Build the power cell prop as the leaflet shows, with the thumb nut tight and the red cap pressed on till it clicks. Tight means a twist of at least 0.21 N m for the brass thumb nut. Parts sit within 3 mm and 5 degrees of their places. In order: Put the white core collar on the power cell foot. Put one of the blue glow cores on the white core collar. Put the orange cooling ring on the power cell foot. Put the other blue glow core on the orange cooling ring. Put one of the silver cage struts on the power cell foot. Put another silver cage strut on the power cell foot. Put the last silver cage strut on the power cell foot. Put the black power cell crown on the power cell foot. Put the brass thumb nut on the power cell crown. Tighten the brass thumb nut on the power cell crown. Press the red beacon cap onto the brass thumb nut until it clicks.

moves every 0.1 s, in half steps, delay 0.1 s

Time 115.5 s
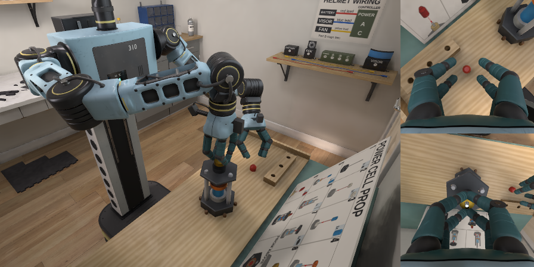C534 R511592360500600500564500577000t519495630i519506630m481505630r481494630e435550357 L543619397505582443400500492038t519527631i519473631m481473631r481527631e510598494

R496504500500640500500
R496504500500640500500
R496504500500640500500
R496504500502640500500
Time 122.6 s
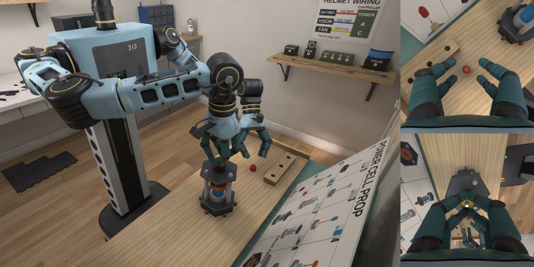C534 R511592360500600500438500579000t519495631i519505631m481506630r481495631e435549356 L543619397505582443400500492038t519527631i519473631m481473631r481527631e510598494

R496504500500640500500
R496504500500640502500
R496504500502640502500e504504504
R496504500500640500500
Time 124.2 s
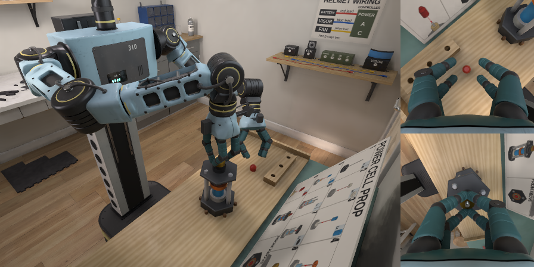C534 R511592360500600500544500410000t519495631i519506631m481506631r481495631e436553358 L543619397505582443400500492038t519527631i519473631m481473631r481527631e510598495

R496504500500640500500
R496504502500640500500
R496504502498640500500e504510504
R496504502500632500500t499511495
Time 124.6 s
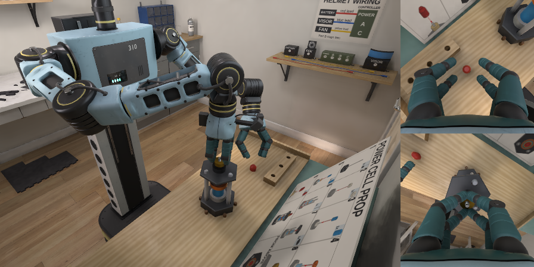C534 R511592360500600500463500407000t519495631i519506631m481506631r481495631e436555358 L543619397505582443400500492038t519527631i519473631m481473631r481527631e510598495

R496500500500594500500t499506497i500489494m500491495r500509495
R496496500500550500500t499495499i500502498m500502499r500497499
Rt500489500i500511500m500510500r500488500
Rt500489500i500512500m500511500r500488500
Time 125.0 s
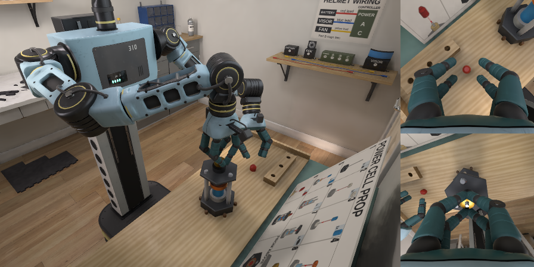C534 R511592360500600500416500445000t519493631i519506631m481507630r481495631e436556358 L543619397505582443400500492038t519527631i519473631m481473631r481527631e510598495

Rm500509501
hold
hold
R498498502500454500500
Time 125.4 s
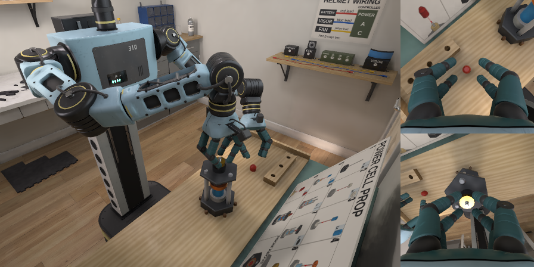C534 R511592360500600500415500447018t519483631i519517631m481517631r481483631e436556358 L543619397505582443400500492038t519527631i519473631m481473631r481527631e510598495

R498498502500408500500
R498498502500372500500e498484498
R496500500500364500500
R496498500500362500500
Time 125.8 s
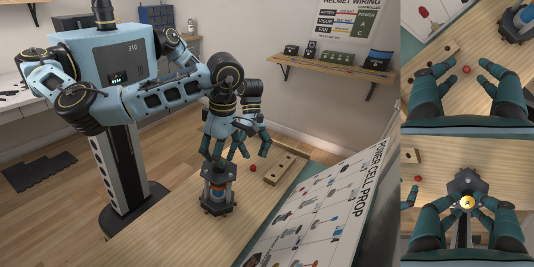C534 R511592361500600500445500416019t519482631i519518631m481517631r481483631e436555358 L543619397505582443400500492038t519527631i519473631m481473631r481527631e510598495

R496500500500362500500
R498498500500362500500
R498498500502362500500
R498498500502360500500
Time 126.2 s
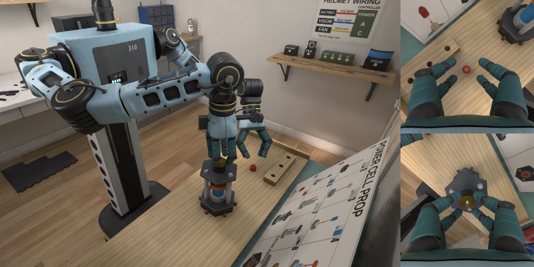C534 R511592360500600500525500403019t519482631i519518631m481518631r481483631e436553358 L543619397505582443400500492038t519527631i519473631m481473631r481527631e510598495

R496500502502360500500e496488498
R496500502500362498500
R496498502500362500500
R498498500500362500500
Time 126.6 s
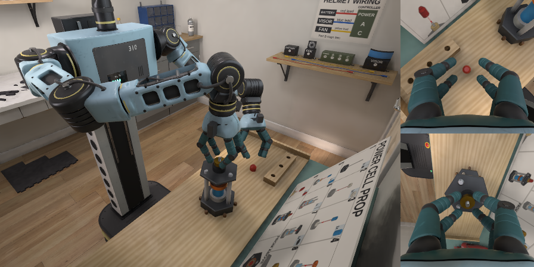C534 R511592360500600500589500454019t519482631i519518631m481518631r481483631e435552357 L543619397505582443400500492038t519527631i519473631m481473631r481527631e510598495

R498498500500362500500
R498500500500362500500
R496500500500362500500
R496500500500362500500e500490500
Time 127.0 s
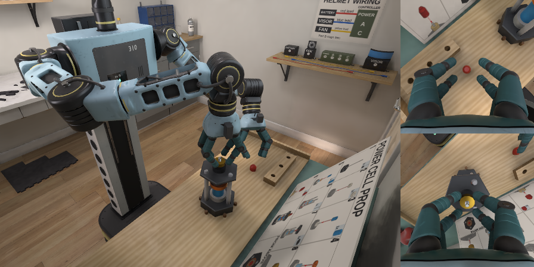C534 R511592360500600500594500535019t519482631i519518631m481518631r481483631e435551357 L543619397505582443400500492038t519527631i519473631m481473631r481527631e510598494

R496498502500360500500
R496498502500360500500
R498498502500362500500
R498500502500362500500
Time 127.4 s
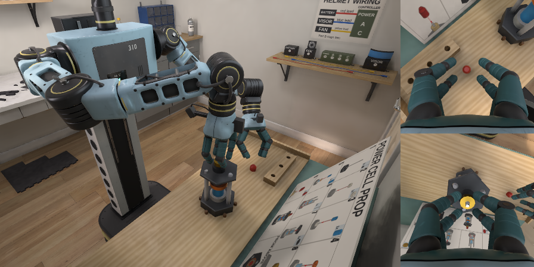C534 R510592360500600500536500593019t519482631i519518631m481518631r481483631e435550356 L543619397505582443400500492038t519527631i519473631m481473631r481527631e510598495

R498502502500362500500
R498502500500362500500e500492500
R498502500500362500500
R496502500500362500500
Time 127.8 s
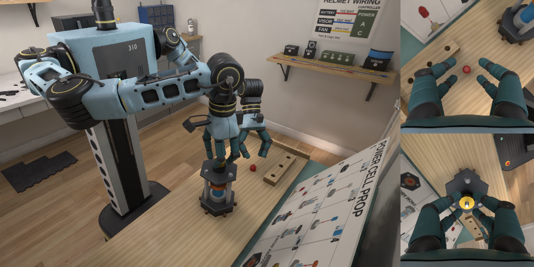C534 R511592360500600500455500589019t519482631i519518631m481518631r481483631e435550357 L543619397505582443400500492038t519527631i519473631m481473631r481527631e510598495

R496502502500368500500
R496502502500408498500
R498500502500452498500
hold
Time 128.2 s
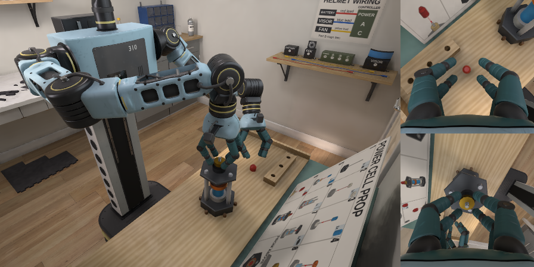C534 R511593360500600500406500534019t519482631i519518631m481518631r481483631e435549356 L543619397505582443400500492038t519527631i519473631m481473631r481527631e510598495

Rt500504500i500496500m500495500r500504500
hold
Rt500504500i500496500m500495500
R496500500t500504500i500496500m500495500r500504500
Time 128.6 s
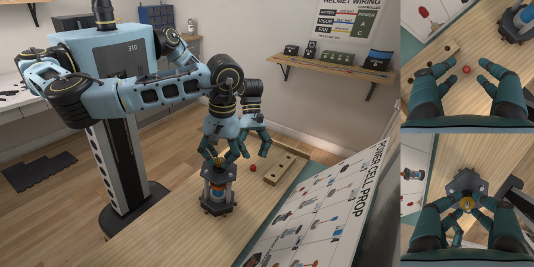C534 R511593360500600500404500527014t519485631i519515631m481515631r481485631e435549356 L543619397505582443400500492038t519527631i519473631m481473631r481527631e510598495

Rt500504500i500496500m500495500
Rt500504500i500496500m500495500r500504500
Rt500504500i500496500m500497500r500504500
Rt500499500i500496500m500500499
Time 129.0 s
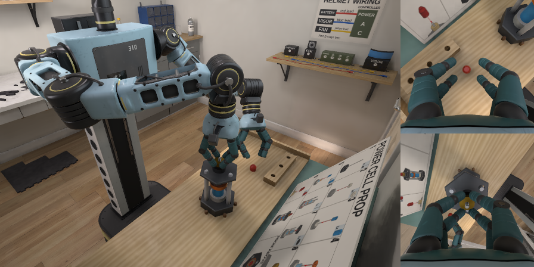C534 R511593360500600500404500527004t519490631i519510631m481510632r481489631e435549356 L543619397505582443400500492038t519527631i519473631m481473631r481527631e510598495

Ri500496500m500501499r500504500
Ri500495500r500505500
Ri500495500r500505500
Rt500501500i500498499m500499500r500502499
Rt500505498i500492496m500492497r500508496
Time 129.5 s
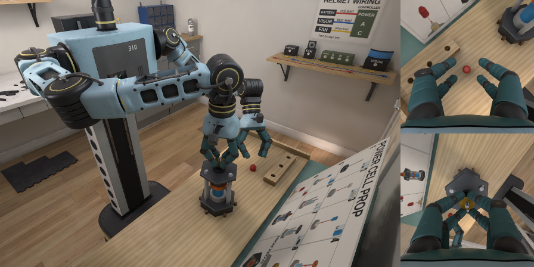C534 R511593360500600500404500528003t519488631i519508632m481511631r481491632e435549356 L543619397505582443400500492038t519527631i519473631m481473631r481527631e510598495

Rt500509497i500486493m500486495r500514493
R498500502500508500500t500510495i500483491m500484492r500517491
R498500500500546500500t500508497i500486493m500488495r500514493
R498502500500590500500i500486493m500488494r500515493e504498502
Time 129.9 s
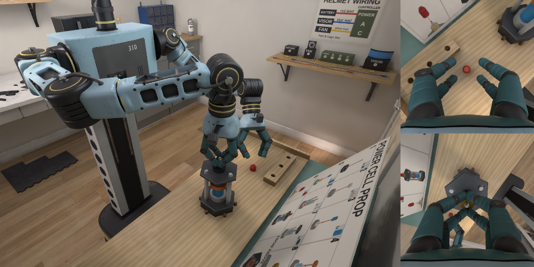C534 R511592360500600500405500531000t519493629i519504630m481505629r481494630e435549356 L543619397505582443400500492038t519527631i519473631m481473631r481527631e510598495

R498502500500622500500t500507497r500514493
R498502500500636500500t500502501i500500501m500499501r500501501
R496502500500640500500
R496502500500640500500i500500501m500498501
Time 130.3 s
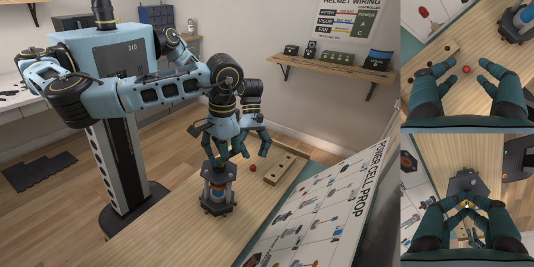C534 R511592360500600500447500585000t519492631i519505630m481507630r481494631e435549356 L543619397505582443400500492038t519527631i519473631m481473631r481527631e510598494

R496504500500640500500t500501499i500497499m500498499r500503499
R496504500502640500500t500506497i500490496m500491496r500509496e506502503
R496504500502640500500t500510495i500484492m500485492r500515492
R496504500502640500500t500511495i500483491m500484492r500516492
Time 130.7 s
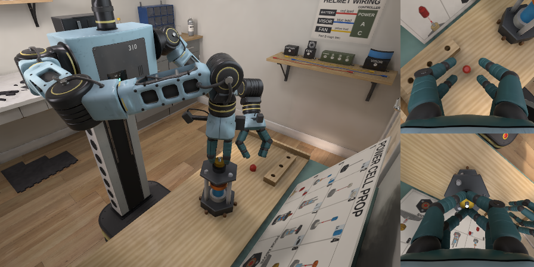C534 R511592360500600500527500596000t519493631i519504631m481507631r481495631e435550356 L543619397505582443400500492038t519527631i519473631m481473631r481527631e510598495

R496504500500640502500
R496504500500640502500
R496504500500640500500e504504502
R496504500500640500500
